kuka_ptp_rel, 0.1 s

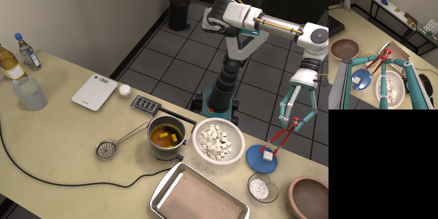R joints 136 1 -103 63 -95 81 -20, 723 105 341, 75 -13 -65, -17 -99 1, 13, tips 0 -29 199, 5 3 199, -4 4 200. Torso joints 280. Base. Camera 1233 -253 1040, -57 -9 -82, -20 98 3

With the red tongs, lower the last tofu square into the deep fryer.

PTP_REL {A1 -0.73, A2 -0.65, A3 -0.41, A4 0.73, A5 -0.59, A6 -0.42, A7 1.61}
GRIP(0.0)
